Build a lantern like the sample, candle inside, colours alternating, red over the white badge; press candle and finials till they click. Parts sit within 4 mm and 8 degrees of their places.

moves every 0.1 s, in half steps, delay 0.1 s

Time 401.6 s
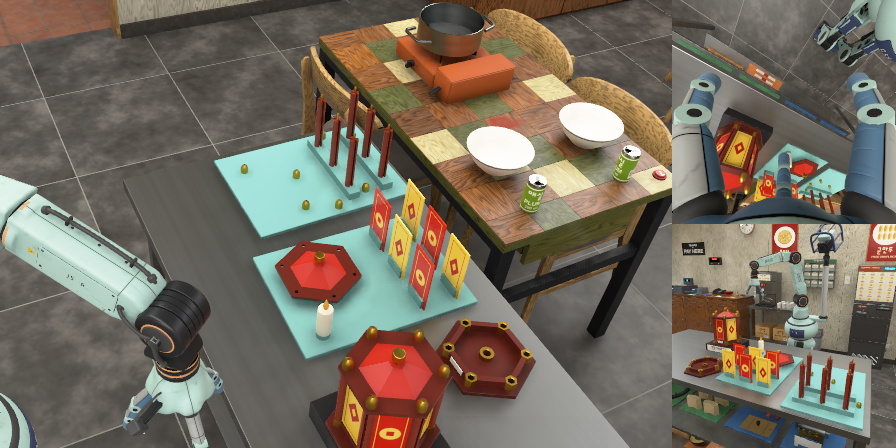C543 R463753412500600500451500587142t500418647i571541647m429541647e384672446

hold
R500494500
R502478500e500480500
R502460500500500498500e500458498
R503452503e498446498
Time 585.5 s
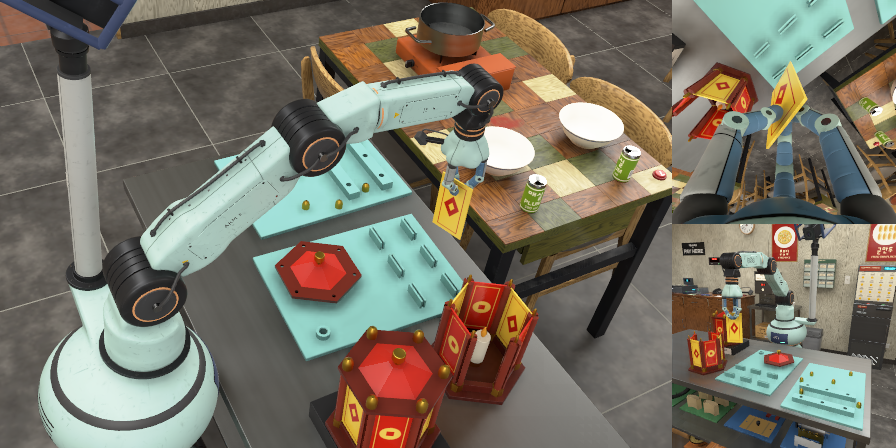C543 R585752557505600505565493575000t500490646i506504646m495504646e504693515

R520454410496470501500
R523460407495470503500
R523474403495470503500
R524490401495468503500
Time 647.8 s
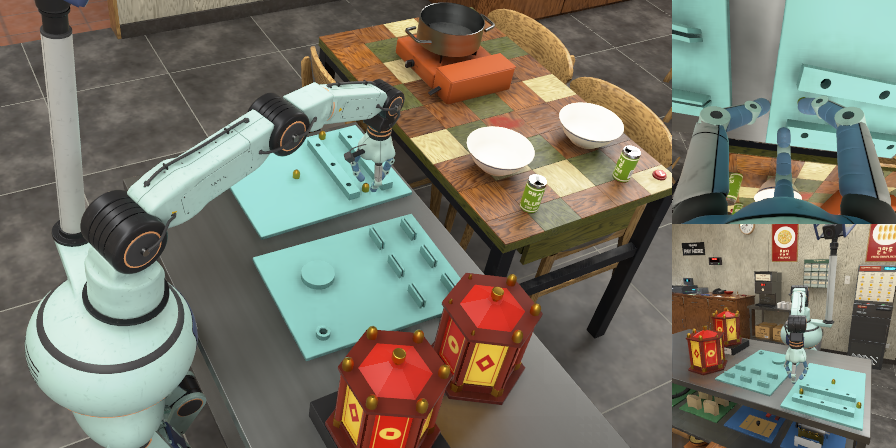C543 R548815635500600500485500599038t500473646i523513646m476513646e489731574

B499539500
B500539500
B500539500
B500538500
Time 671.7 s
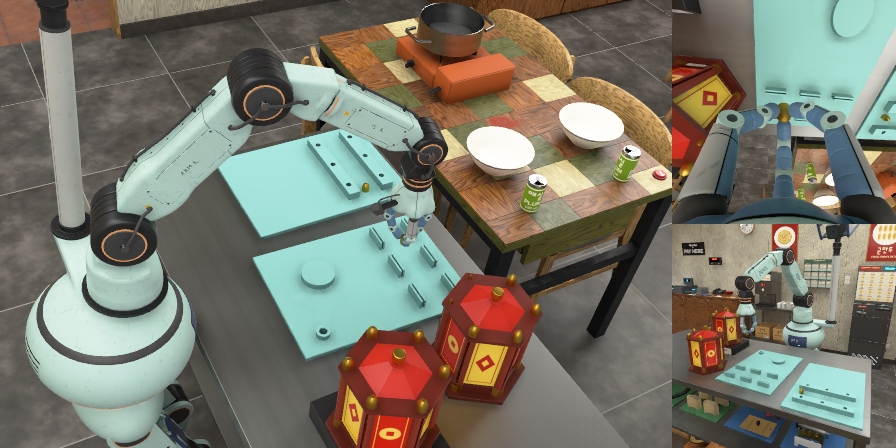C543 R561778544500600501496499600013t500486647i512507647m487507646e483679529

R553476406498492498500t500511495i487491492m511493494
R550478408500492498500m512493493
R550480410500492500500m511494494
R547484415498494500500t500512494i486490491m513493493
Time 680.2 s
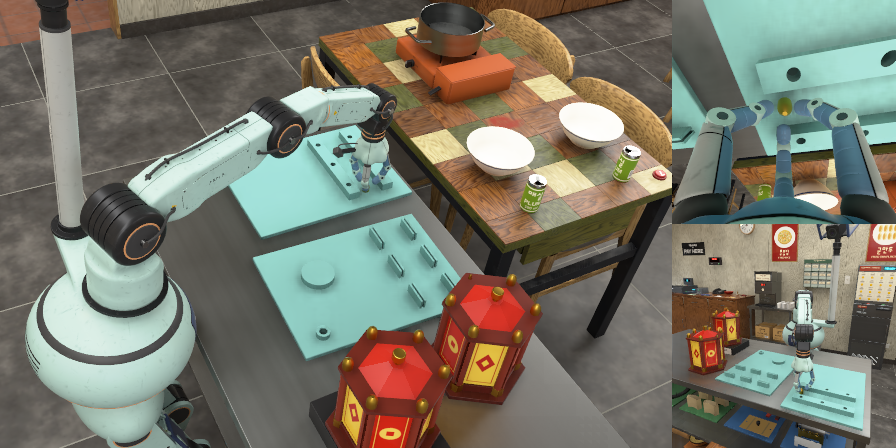C543 R547823642502600501520498598028t500478646i519511647m481511646e487738581

R500510500t500505500i495497499m504498500
R500520500i495497499
R500516500t500505500i495497500
Rt500505500i496498500m504498500
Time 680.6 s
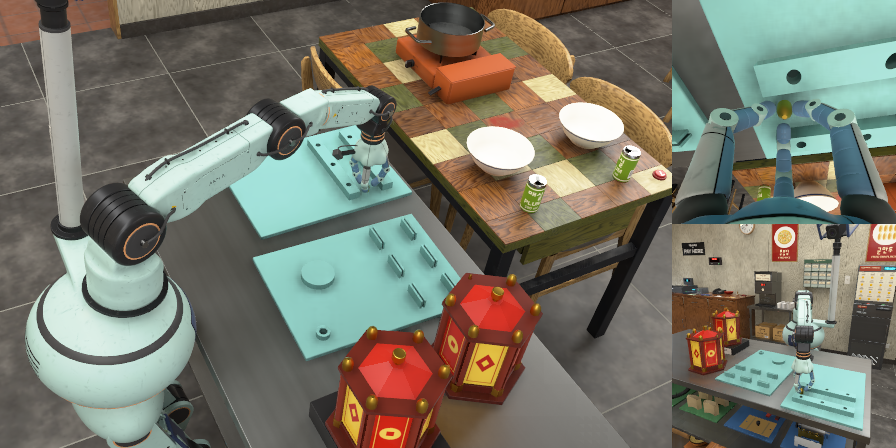C543 R547826642501600501520498598021t500482646i516509646m483509646e487740581

Rt500505500i496498500m504498500
Rt500503500i499500500
Rt500502499i497498499m503499499
Rt500508496i490494494m509495495
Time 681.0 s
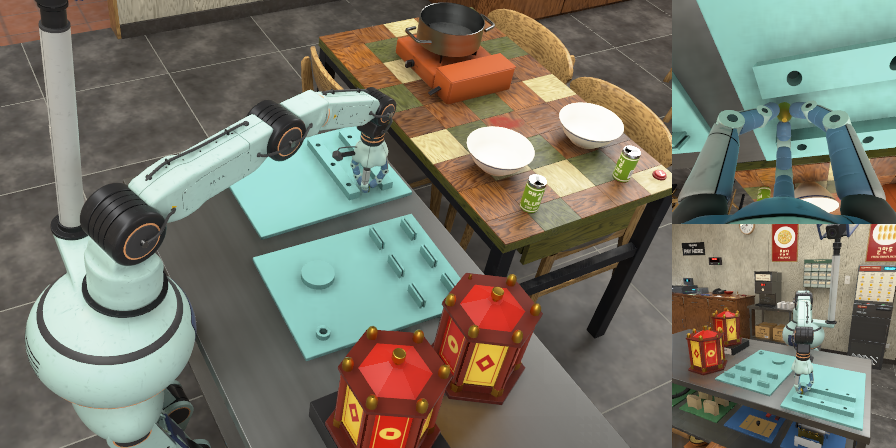C543 R547826642502600501520498598015t500485647i514508647m486508647e487740581

Rt500513493i483490490m515491491
Rt500514493i482489489m517490490
R500496500i484490490
R500480500
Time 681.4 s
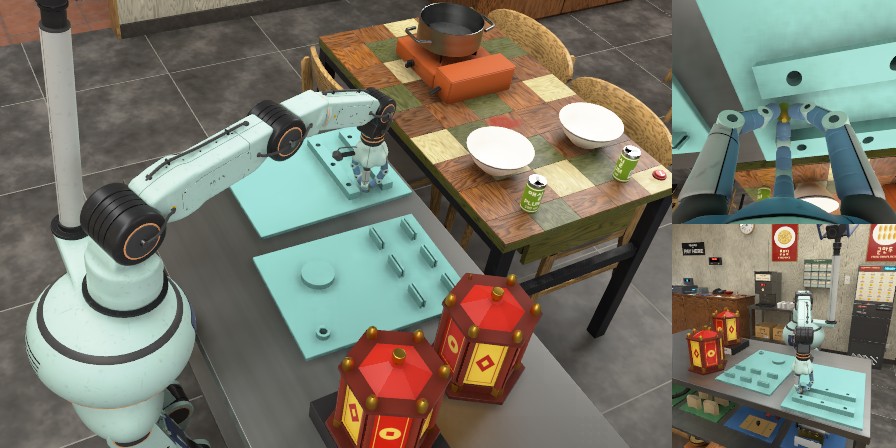C543 R547826642502600501520498598012t500487646i511507646m487507646e487740581

R500460498m516492490
R501434496
R504420489
R512424468500502502500
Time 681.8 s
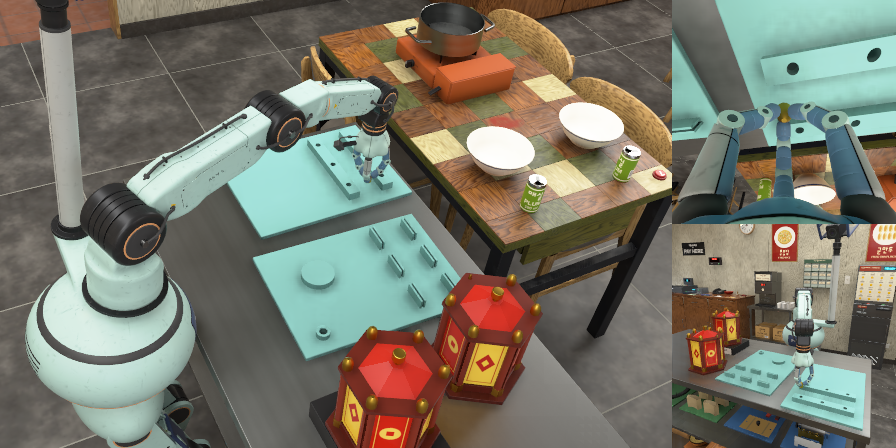C543 R547815641502600502520498598011t500487646i512507646m487507646e487733580

R521440445
R531454422498502500500
R535464411498504500500
R537468405
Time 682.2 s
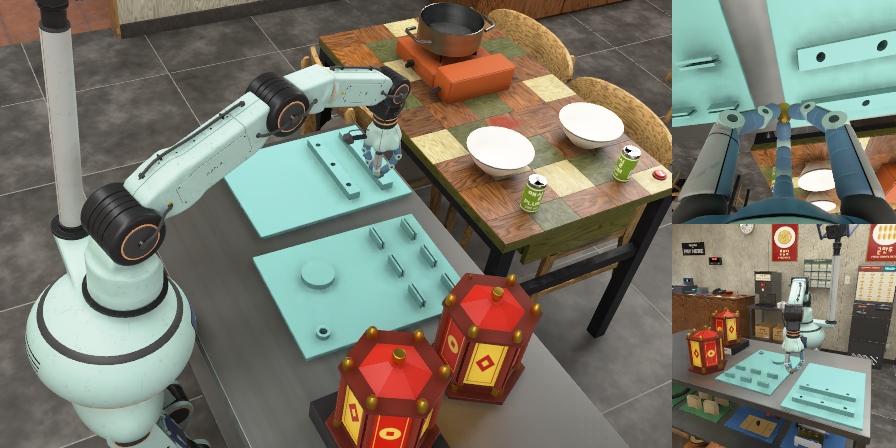C543 R553803628502600501521498598011t500487646i512507646m487507646e488718573

R537468403500504500500
R536468407500504500500
R536468407500504502500
R536470407498506502500
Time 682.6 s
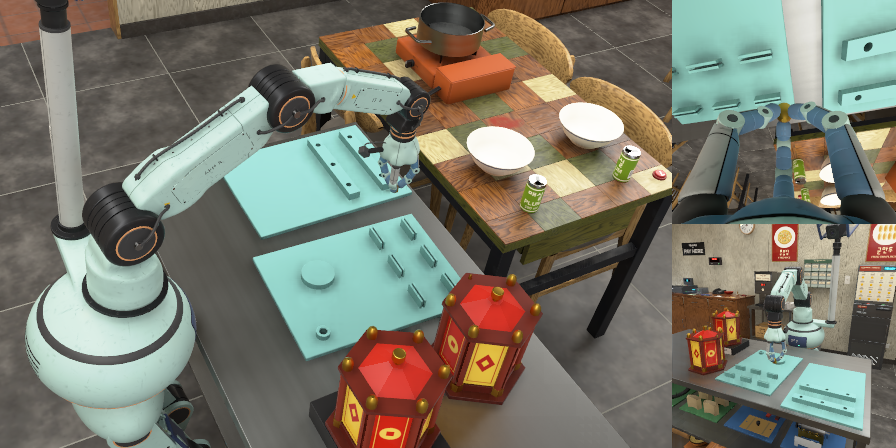C543 R561796607502600502524498597011t500487646i511507646m487507646e491706561

R537470405498506500500
R537468405500504500500i485489490
R537468405500504500500
R538468406498506500500
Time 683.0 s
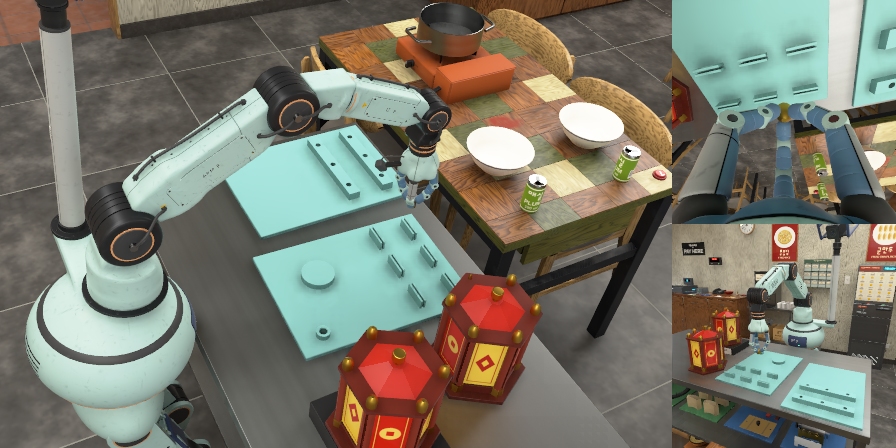C543 R569789586501600502528498596011t500487646i512507646m487507646e493700551

R538470408498506500500
R538470408498504500500
R536470407500504500500
R537470405500506500500
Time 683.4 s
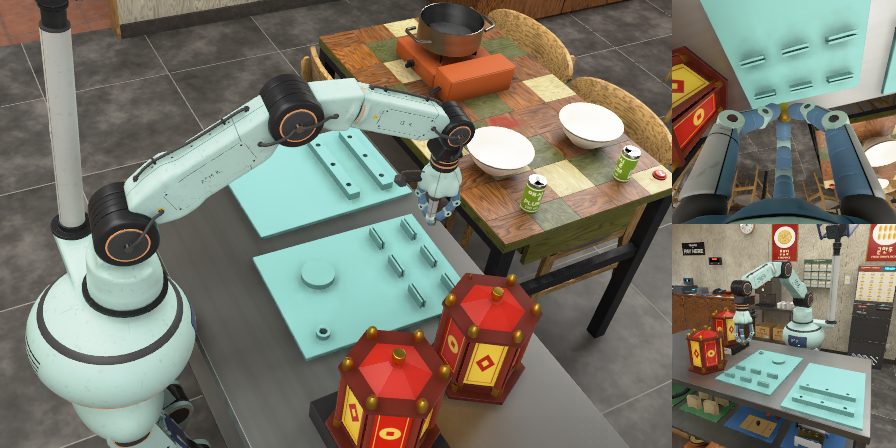C543 R578782565502600501532498595011t500487646i512507646m487507646e496698540

R538468406
R537470405498504500500
R536470407498504500500
R536472409500504500500
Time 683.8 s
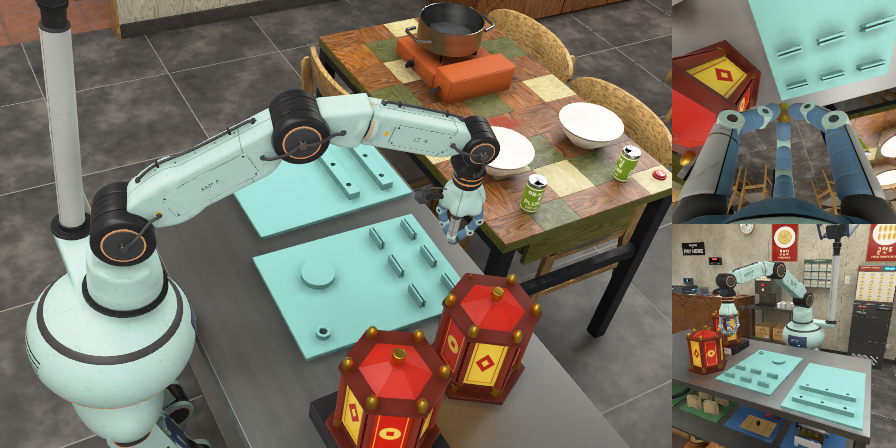C543 R586775544502600501535498594011t500487646i512507646m487507646e499699531

R534480417
R527496436498502500500
R518508459
R508508481
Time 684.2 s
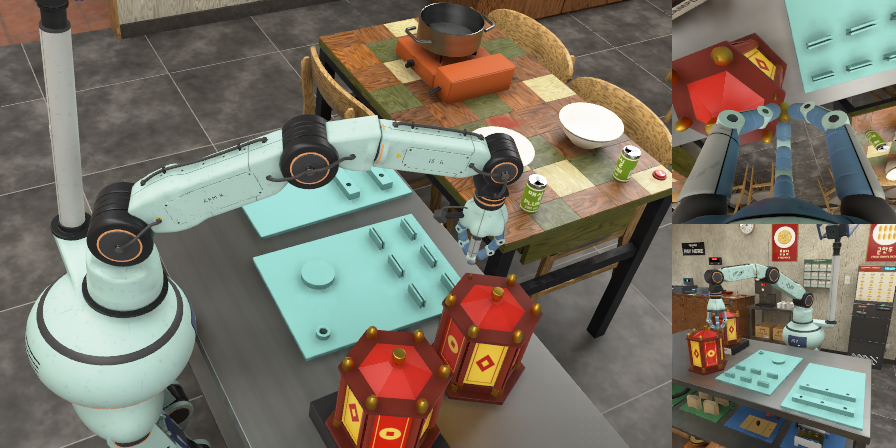C543 R593772528501600501537498593011t500487646i512507646m487507646e504706522

hold
hold
R500500500
R500502500t500516491i482487488m519491488
R498514498t500522486i474483480m527486480
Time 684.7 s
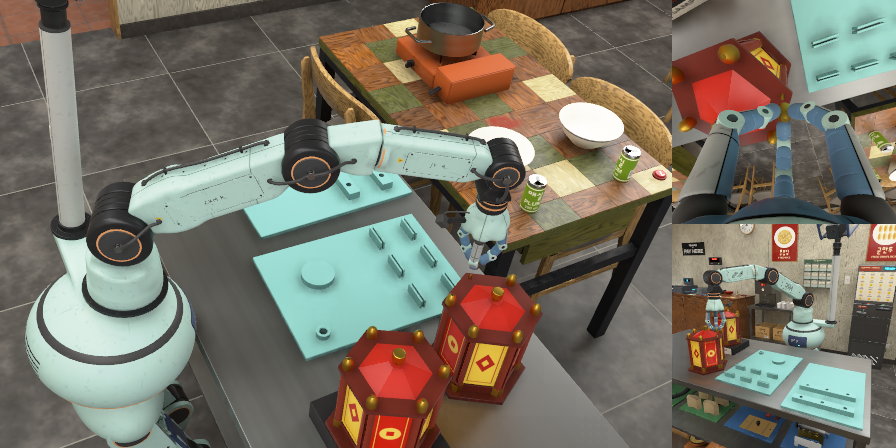C543 R593773526502600501537499593011t500487646i512507646m487507646e505707521

R494524497t500523485i473482478m528485479
R496522497
R498518500
R500518500
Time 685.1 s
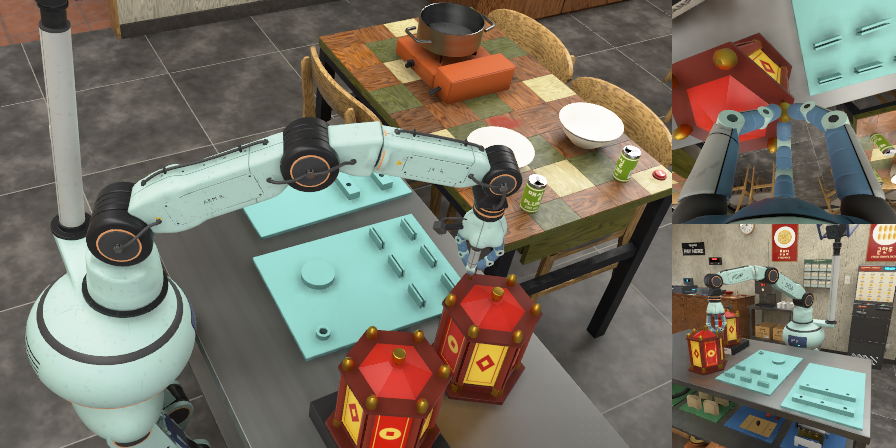C543 R593777526502600501537499593010t500488645i512507646m488507645e505706521

R500518500
R500520500
R500520500
R500518500
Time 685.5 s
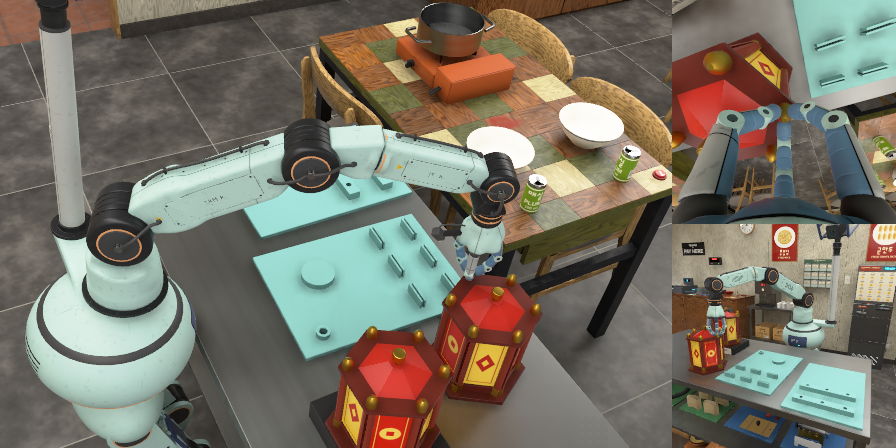C543 R593781526502600501537499593010t500488645i512507646m488507645e505707521

R500524500
hold
Ri472484478m527484479
hold
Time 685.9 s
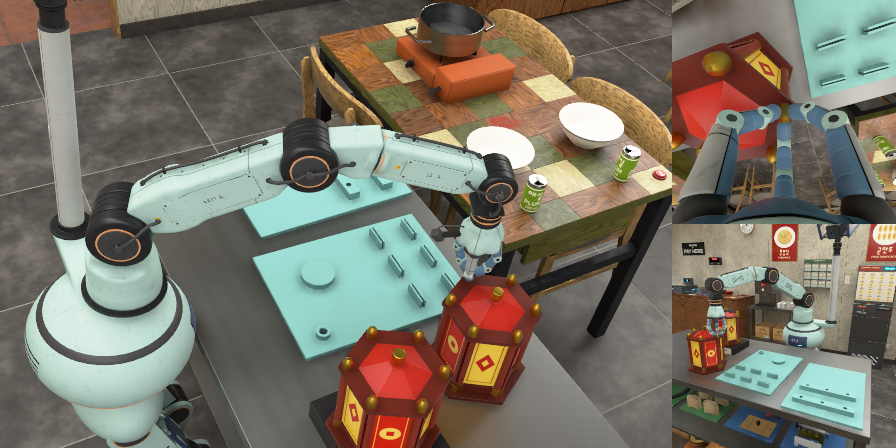C543 R593781526503600501537498593010t500487645i511507645m488507645e505707521

hold
R502514500
R502508500
R502500500
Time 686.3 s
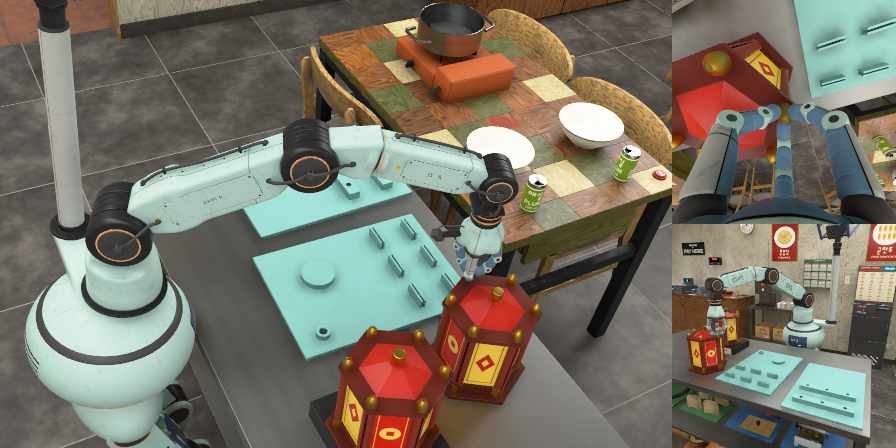C543 R593781526502600501537499593010t500487645i511507645m488507645e505707521

R500496502
R500494502
hold
hold
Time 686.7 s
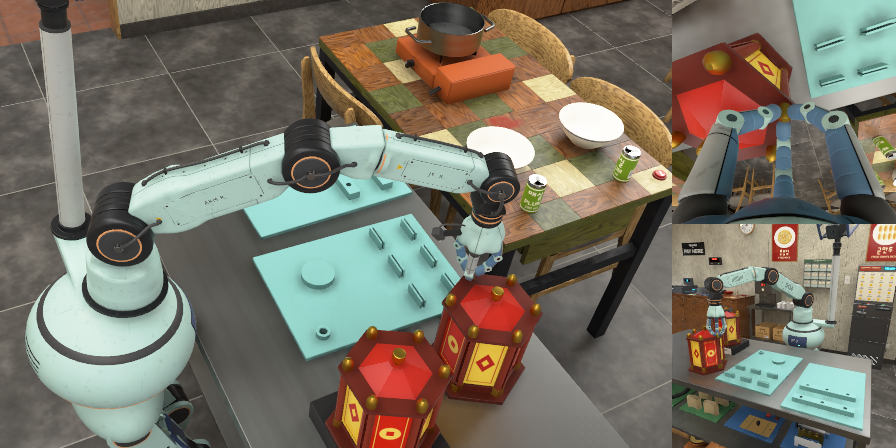C543 R593781526502600501537499593010t500487645i511507645m488506645e505707521

hold
R500500500t500512494i485491491m515492491
R500504500t500501500i499500500m501500500
Rt500498500i502501500m498501500
Rt500496500i503502500m497502500
Rt500496499i503502499m497502499
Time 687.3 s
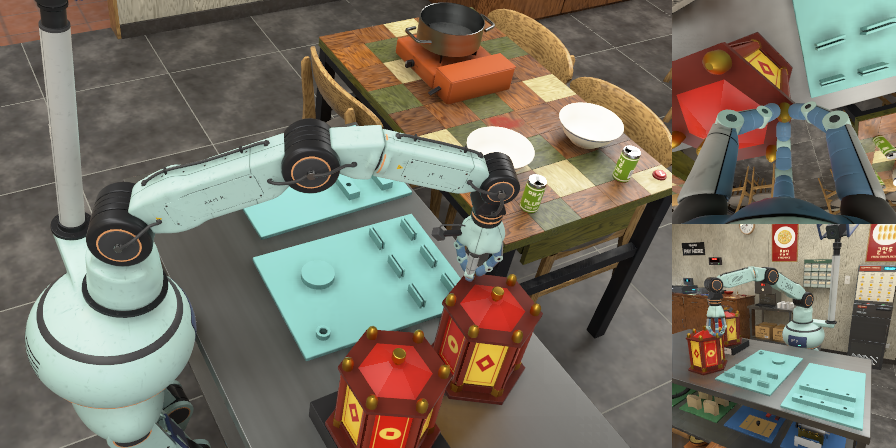C543 R593781526502600501537499593014t500486646i512508646m486508646e505707521

hold
Ri503501500
Rt500498501i503501501m498501501
R500498500t500492501i508504501m494504501
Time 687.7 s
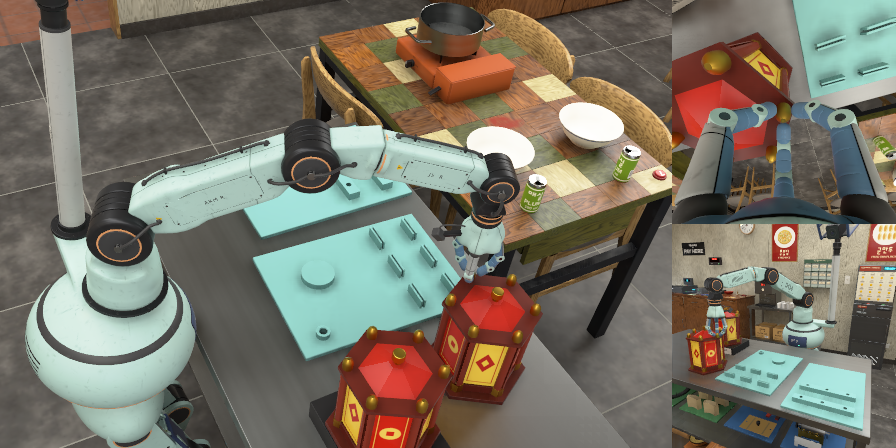C543 R593781526502600501537499593022t500481645i516510646m483509645e505707521

R500484500t500486501i512506501m489507501
R498466498
R494442497
R485426493i503502500
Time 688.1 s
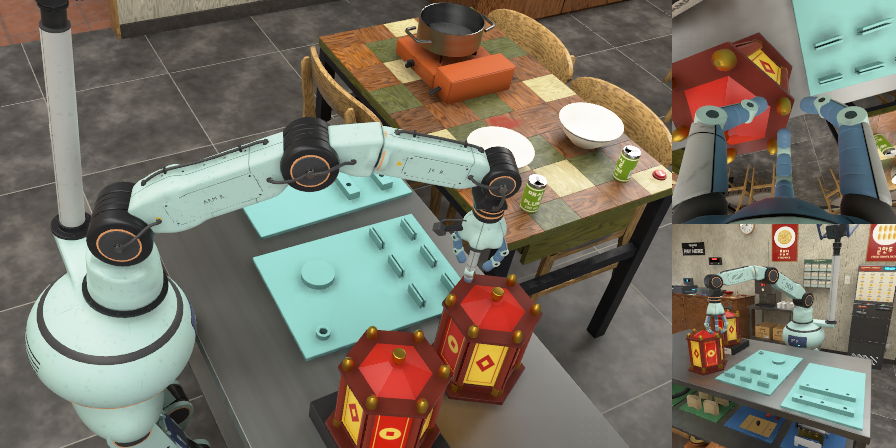C543 R592776526502600501537499593046t500469646i527515647m474515646e505706521

R467432481
R447444467500500502500
R430456460
R419464454
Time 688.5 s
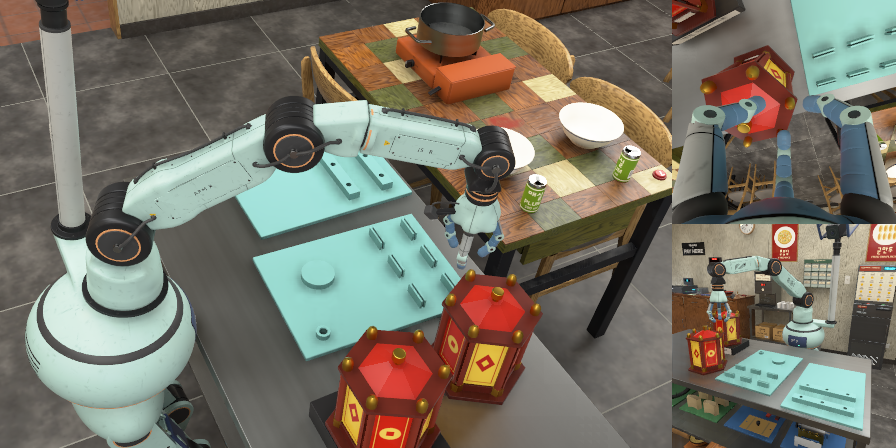C543 R584762520502600501537499593049t500468646i528517647m472516646e498694519

R417470454500500502500
R418470452
R421472454
R427474457499500504500
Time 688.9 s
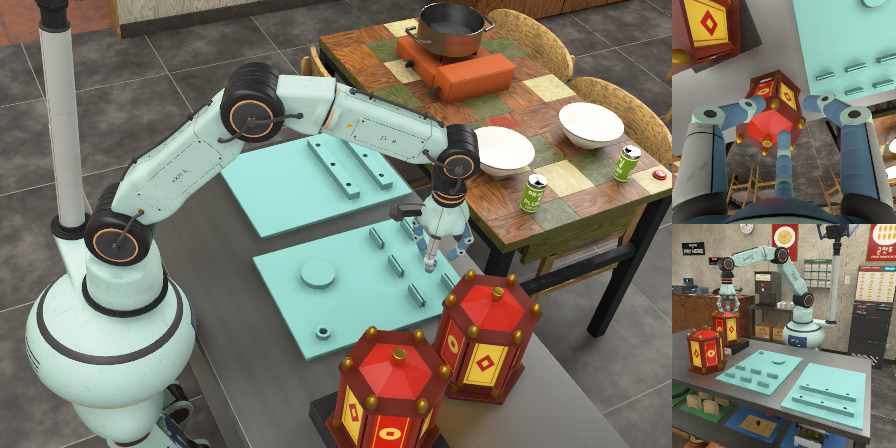C543 R566755510502600501537499593049t500468646i529517647m472516646e481677515

R445480469
R463488479
R482494488
hold
